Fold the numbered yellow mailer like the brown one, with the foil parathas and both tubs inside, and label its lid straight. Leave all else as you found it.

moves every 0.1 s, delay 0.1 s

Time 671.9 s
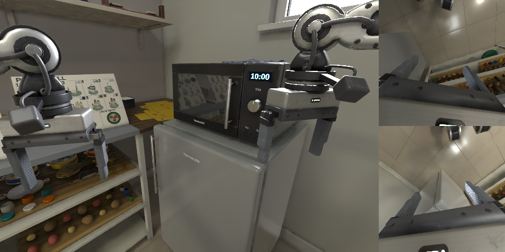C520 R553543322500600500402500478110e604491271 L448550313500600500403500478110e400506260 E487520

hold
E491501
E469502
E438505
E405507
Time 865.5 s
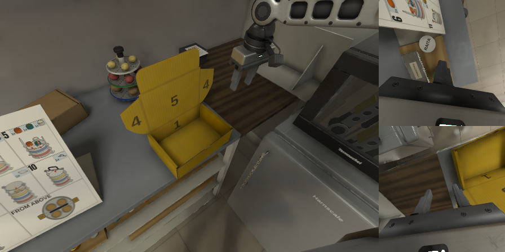C550 R544583362494600506415499448050e595514306 L329597228525596508512506401000e380532193 E490550

L509507520501483491500
L510507520501483492500
L512507518501483492500
L513507517501484491500
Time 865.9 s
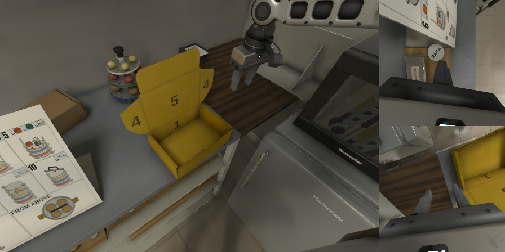C550 R544583362494600506415499448050e595514305 L333600237534592518538504407000e378532198 E490550

L511506513501486492500
L508504509501489495500
L505502504500494497500
L502501501500498499500
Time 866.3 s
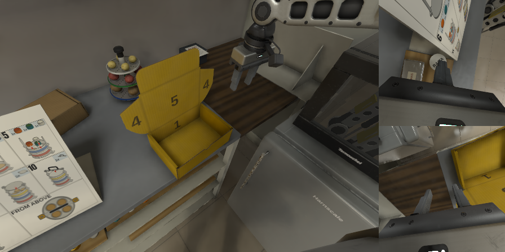C550 R544583362494600506415499448050e595514306 L337602242539588525555500416000e378532199 E490550

hold
hold
L506500504
L513500508
L519500510e506504485
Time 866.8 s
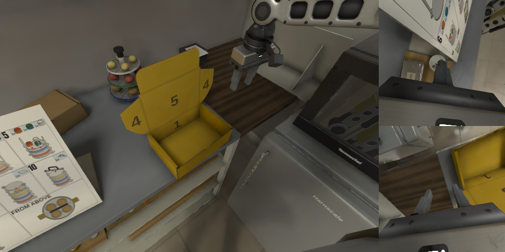C550 R544583362494600506415499448050e595514306 L338603243539588526555500417000e378532198 E490550

L523500510e508504482
L524499510e507503484
L521499507
L515500505
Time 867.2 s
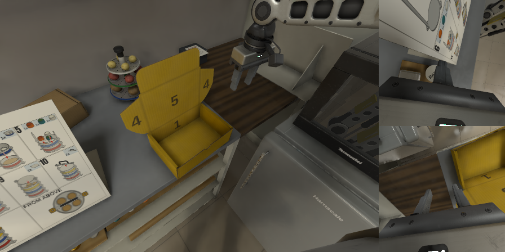C550 R544583362494600506415499448050e595514306 L347602247539589526555500417000e381533191 E490550

L508500502
L496499495
L485498489
L487499491
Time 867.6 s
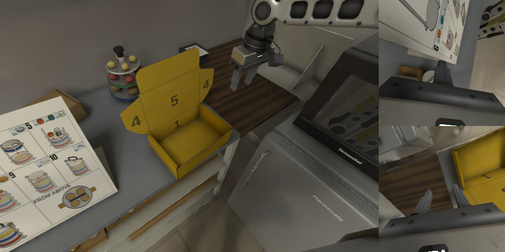C550 R544583362494600506415499448050e594514305 L350602247539588526555500417000e382533189 E490550

hold
hold
hold
L490499498498500503500
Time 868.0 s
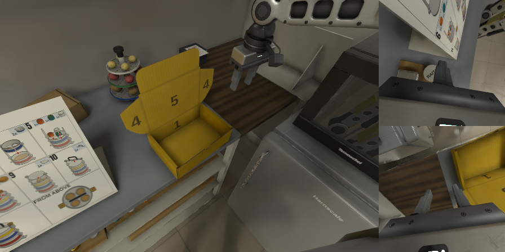C550 R544583362494600506415499448050e594514305 L347602245539588526555500417000e381533190 E490550

L479497495496500506514
L471498495494500509500
L466500496491499513538
L464503500490499515500
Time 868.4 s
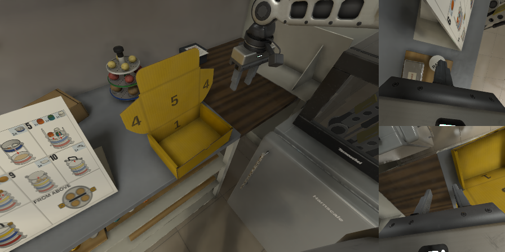C550 R544583362494600506415499448050e595514306 L337601243530594519555500417000e380532193 E490550

L465507504490500515540
L466511507490500515540
L467514509490500516540
L467514510490500516540
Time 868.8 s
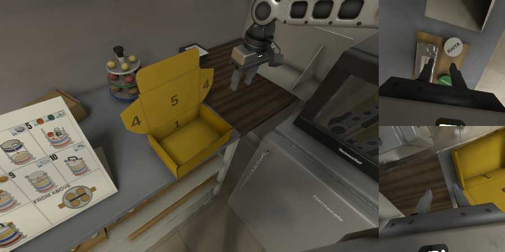C550 R544583362494600506415499448050e595514305 L322605245508600505556500417054e376530203 E490550

L469514510490499515534
L475512509490499515500
L482508506490500514500
L490504503494500509500
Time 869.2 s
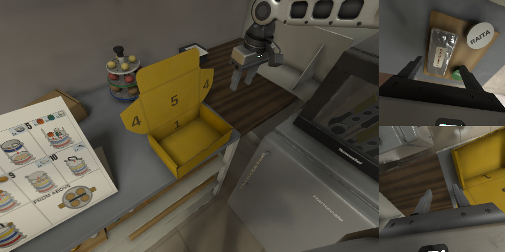C550 R544583362494600506415499448050e595514305 L310610249485598489557499418092e374530216 E490550

hold
hold
hold
hold
L500507499500500500497
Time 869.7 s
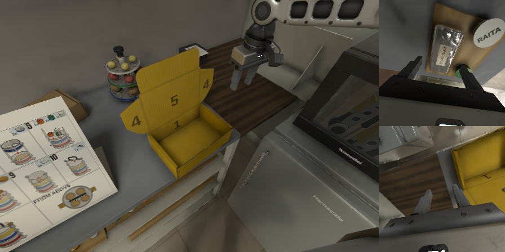C550 R544583362494600506415499448050e595514306 L309611250480597486557500418092e374530219 E490550

L499516499500500500496
L499523499
L499525499
L499522498500501501500
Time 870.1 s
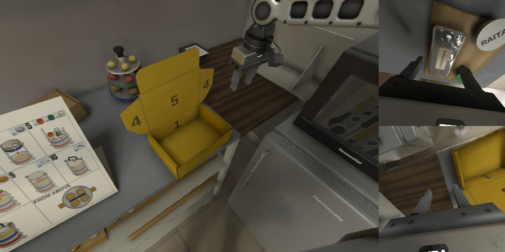C550 R544583362494600506415499448050e595514306 L308617249480597486557499418088e374532222 E490550

L500516498
L500508499
L500502500500500500497
L500500501
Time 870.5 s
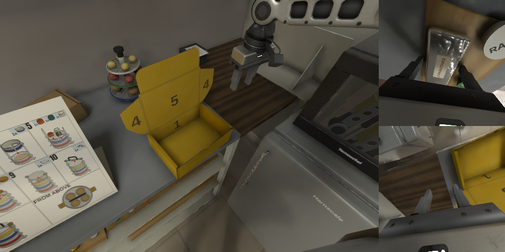C550 R544583362494600506415499448050e595514306 L308624249479597486556500417088e374535226 E490550

L500500501500500500497
hold
L500500500500500500497
hold
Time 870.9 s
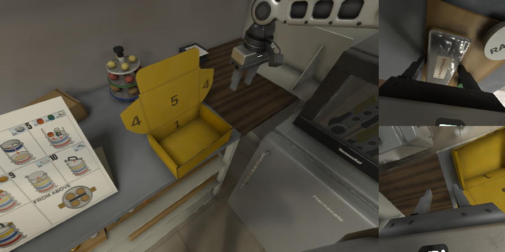C550 R544583362494600506415499448050e595514306 L308624249479597486556500417082e374535226 E490550

L500500499500500500497
hold
L500500500500500500497
hold
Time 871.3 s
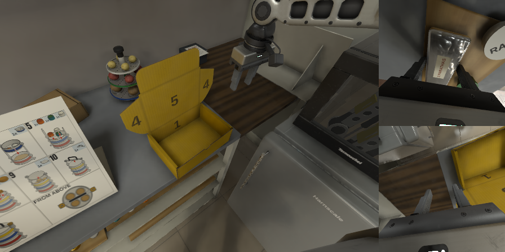C550 R544583362494600506415499448050e595514306 L308624249479597486556500417076e374535226 E490550

L500500500500500500497
hold
L500500500500500500497
hold
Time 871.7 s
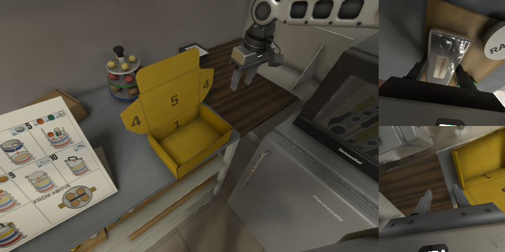C550 R544583362494600506415499448050e595514306 L308624249479597486556500417070e374535226 E490550

hold
L500500500500500500497
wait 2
L501480499
L502460497500500499500
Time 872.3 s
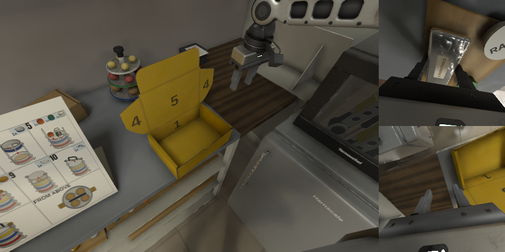C550 R544583362494600506415499448050e595514306 L308624249479597486556500417067e374535226 E490550

L505455492
L510462486
L516468476
L521471467e514503445
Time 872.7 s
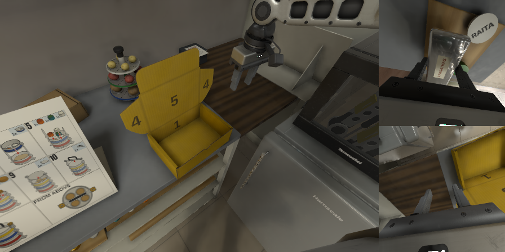C550 R544583362494600506415499448050e594514306 L310607245480597486556500417067e375529211 E490550

L524473463e519505445
L526477464e521502451
L529480471500500500500e522500458
L533483478e521499465
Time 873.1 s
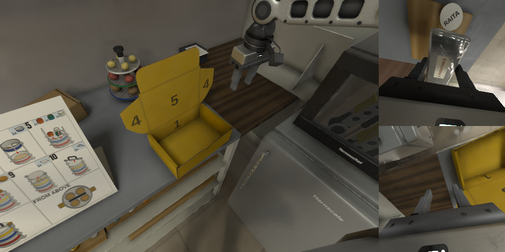C550 R544582362494600506415499448050e595514306 L321595231480597486556500417067e382530188 E490550

L541485487e522499468
L549487494e521499473
L552488503e517499480
L551491511e511498488
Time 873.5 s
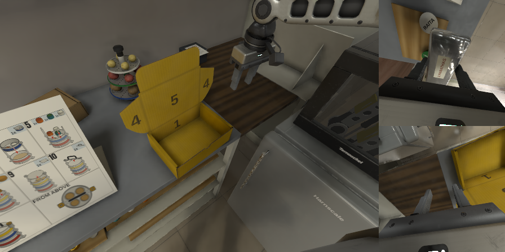C550 R544582362494600506415499448050e595514305 L338588224479597486556500417067e392530173 E490550

L545495517e503499497
L538496523e495501506
L535497527
L534498529500499499500
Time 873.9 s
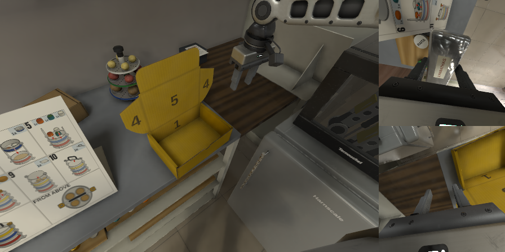C550 R544583362494600506415499448050e594514306 L357585231479597486556500417067e394530171 E490550

L535498530
L536498531500499499500e481500526
L537498531e480501531
L537498531500499499500e480501535
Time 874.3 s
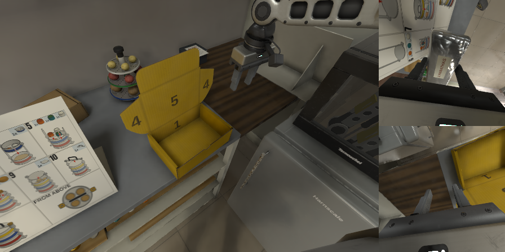C550 R544583362494600506415499448050e594514306 L372584244480597486557500418067e387529179 E490550

L537498532
L537499532500499499500
L537500531
L537499531
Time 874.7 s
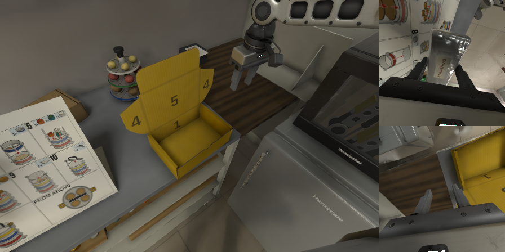C550 R544583362494600506415499448050e595514306 L388583257480597485558499419067e378529197 E490550

L538500530500499500500
L538500528
L537501527500498499500
L538502526
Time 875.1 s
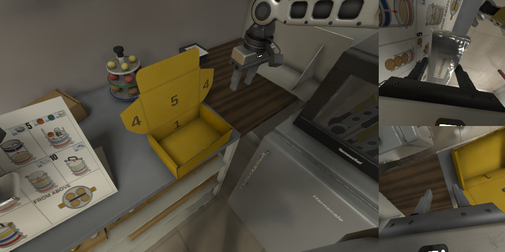C550 R544583362494600506415499448050e595514305 L405583270480597485559499419067e374527220 E490550

L540503525500499499500
Re500501500 L540504524500499499500e512497553
L541505522500498499500e517495551
L541505522500498500500e520499550
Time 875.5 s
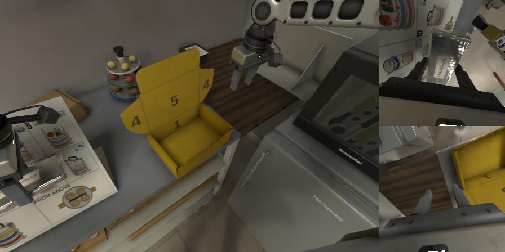C550 R544583362494600506415499448050e595514305 L422584281482597484561498421067e377527244 E490550

L541505522e523504547
L541506522500499499500e528504544
L541506522e529503541
L541506521500499500500
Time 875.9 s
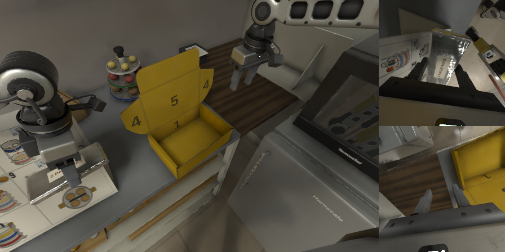C550 R544583362494600506415499448050e595514306 L440587291482597483563497422067e387527265 E490550

L541506521
L542506521
L542506521
L543507520
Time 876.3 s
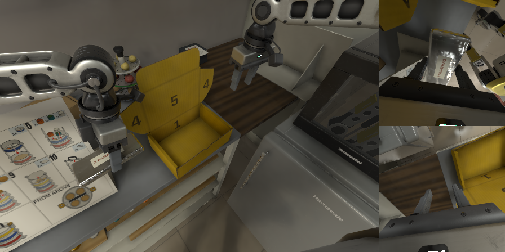C550 R544583362494600506415499448050e595514305 L458589300482597482563497423067e402529281 E490550

L543507520
L542508520
L541509520
L540510521
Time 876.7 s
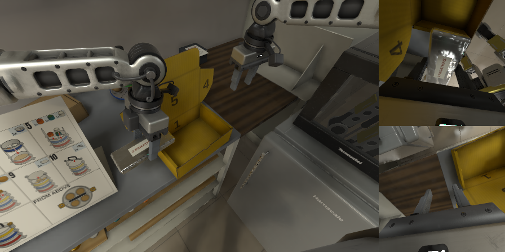C550 R544583362494600506415499448050e595514305 L477593309482597482563497423067e420532291 E490550

L538510522
L534510521
L521507514
hold
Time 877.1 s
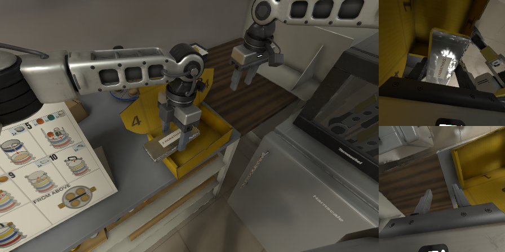C550 R544583362494600506415499448050e594514305 L493597319482597482563497423067e439535296 E490550

hold
hold
hold
hold
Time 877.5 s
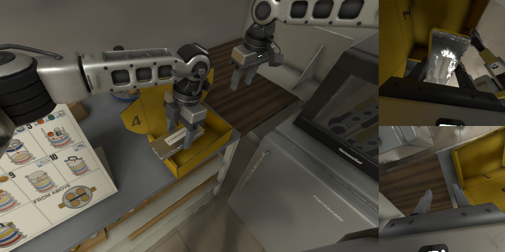C550 R544583362494600506415499448050e595514305 L495598320482597482563497423067e442535296 E490550

L513508511
L526516521
L527518520
L518514514
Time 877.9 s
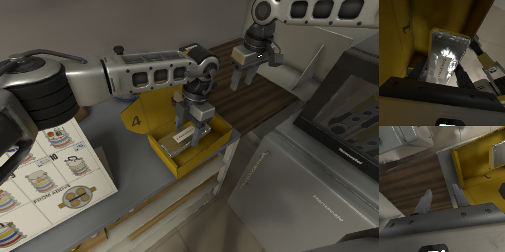C550 R544583362494600506415499448050e594514305 L502602325483597482563497423067e450537296 E490550

L509508507
hold
hold
hold
L500511500
